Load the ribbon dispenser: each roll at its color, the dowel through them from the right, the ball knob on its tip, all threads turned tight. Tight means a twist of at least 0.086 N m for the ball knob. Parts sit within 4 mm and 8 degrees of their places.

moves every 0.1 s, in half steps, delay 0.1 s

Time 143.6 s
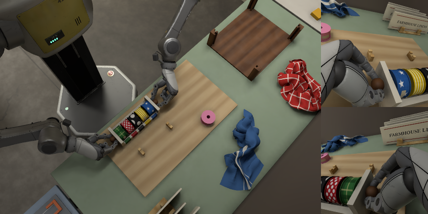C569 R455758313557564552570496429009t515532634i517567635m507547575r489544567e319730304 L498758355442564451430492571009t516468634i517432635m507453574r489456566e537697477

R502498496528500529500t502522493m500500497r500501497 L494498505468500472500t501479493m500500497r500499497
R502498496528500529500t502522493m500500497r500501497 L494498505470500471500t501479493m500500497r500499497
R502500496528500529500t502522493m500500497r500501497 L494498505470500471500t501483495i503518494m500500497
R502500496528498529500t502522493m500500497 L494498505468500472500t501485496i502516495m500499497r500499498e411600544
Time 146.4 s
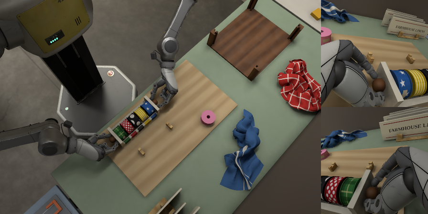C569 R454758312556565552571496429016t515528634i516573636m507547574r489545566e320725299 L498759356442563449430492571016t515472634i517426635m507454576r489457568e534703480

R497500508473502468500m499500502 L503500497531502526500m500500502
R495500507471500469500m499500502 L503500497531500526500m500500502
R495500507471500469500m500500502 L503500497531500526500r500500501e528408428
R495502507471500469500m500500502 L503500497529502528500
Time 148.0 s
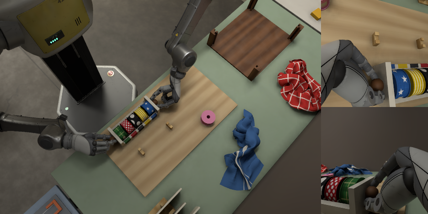C569 R454758313579554529559445441012t515530634i516569636m507547580r489544571e315751336 L498759355419552473443442558012t515470634i516430636m507453580r489456571e545666451

R503496497530500529500t501518494i502488495m500500496 L497494505470498471500t501484495i502517494m500500497r500500497
R502496496528500529500t501519494i502485495r500500497 L495496504470498471500t502479493i504522492m500500496r500500497e479588568
R502496496528500529500t501519494i502485495m500500497r500500497 L497496505468500472500t502480493r500500497
R502496496528500529500t501518494i502484495m500500497r500500497 L495496507469500474500t502479494i504522492m500500497r500500497
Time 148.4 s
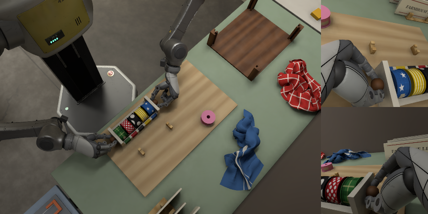C569 R454758313568561541567472432009t516533633i517568634m507547577r489544568e315740318 L498759355432562461433468567009t516468633i517432635m507453577r489456568e542685467

R502498496528498529500t502520494i503483495m500500497r500500497e526426407 L495496507469498474500t501480494m500500497r500500497
R502498496528498529500t502520494m500500497r500501497 L495496507468500472500t501480494i503523492m500500497r500500497
R502498496529500531500t502520494i503482494m500500497r500501497 L495496507468500472500t502480494m500500497r500499497
R502500496529500531500t502520494m500500497r500501497 L494498505468500472500t501480494m500500497r500499497
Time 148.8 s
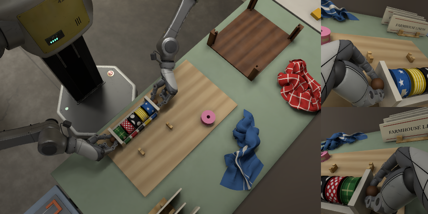C569 R454758312554564555570501429008t516533633i518568634m507547573r489544564e320726300 L497758355444565448430497571009t516468634i516431635m507453573r489456565e536701478

R502500496528500529500t502520494m500500497r500501497 L494498505468500472500t501480493m500500497r500499497
R502502496528498529500t502520493m500500497 L494498505468500472500t501480493i504523491m500500497r500499498e433586544
R503502497528498529500t502520493m500501498r500501498 L494500505468500472500t501480493m500499498r500499498e422592541
R502502496528498529500t502520493m500501498r500501499 L493500504471500472500t501482495i503520493m500499498r500499499e399604542
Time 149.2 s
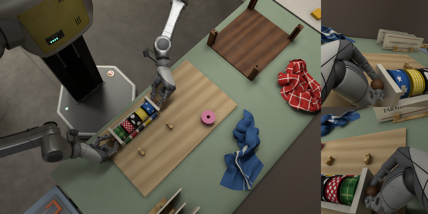C569 R455758312541561568567530432008t516533634i518568634m507547569r489545561e327712288 L497758356458562434432527569009t516468634i516432635m507453569r489455561e524718488

R500504497529500531500t502521493m500501499 L491498505471500472500t501480494i504522492m500499499r500499499e364626538
R502504499528500529500t502521493i501483494 L491500502469502474500t501480494
R500504497526498528500t502521493 L494504502471500472500t501480494
R500502497521498521500t503521493 L497506505479498479500t501480494e288620468
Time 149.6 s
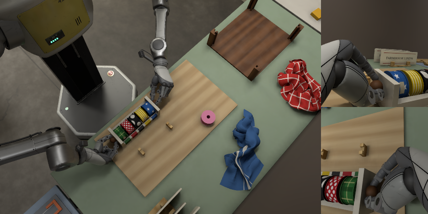C569 R455759312530553580558556441009t516533634i517568634m507548568r489546560e336701280 L497758356469554422441553561008t516467634i517433635m507452568r489454560e497743496

Rt503521493 Lt501481494
R500500500t503521493 L502504499496500498500t501483494i503522491
Rt503521493 Lt500484494i503523491
Rt503522493i503484495 Lt500484494i503522491
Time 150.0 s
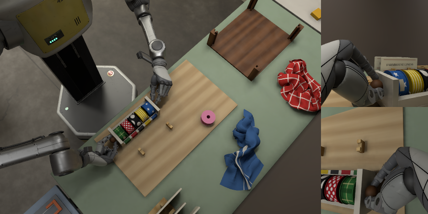C569 R455759312526549583554564446009t516532634i517568634m507548568r489546560e340698277 L496758356473551418445562556007t516465633i517432635m507452568r489454560e470758492

Rt503522493 L502502499t501484495
Rt501511497i501492498 Lt500492498i502511497
R500498500497502500500t500500499i499500500 L506502498503502503500t500499500i500500501
R500498500491502492500t500499500i499500500 L506502492509502508500t500501500i500499500
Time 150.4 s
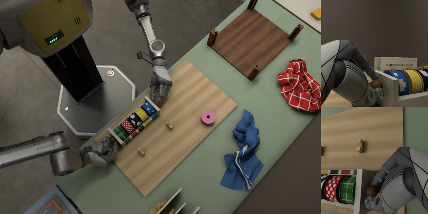C569 R455759312526549583554564446010t516532634i517568634m507548568r489546560e340698277 L496758356473551418444561556007t516465633i517431635m507452568r489454560e469758492

R498498501483500483500i500501500 L502498490517504517500
R498496504478500477500t500501500 L501492492520502523500i500501499e716364507
R497494505475500474500t500501500i500501500 L503494497524500525500t500499500i500500499e691356483
R495494507475500474500 L503498500526500525500t500501500i500497500
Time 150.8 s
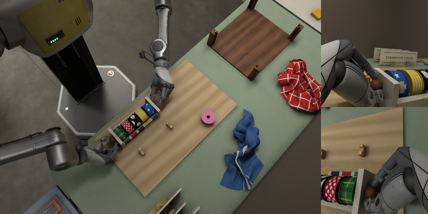C569 R455759311532556576560550438014t515529634i517569634m507548568r489546560e336701279 L497758355465556425438547563012t515468634i516430635m507452568r489454560e500741495

R495496507475500474500i499499500 L503498500528500523500t500501499
R497496508477500473500t500502499i500499500 L503498500527500522500
R497496508477500473500 L503498500527500522500m500500501r500501501
R495496507475502474500 L502498499525502523500t500501501m500501506r500502505e560420456
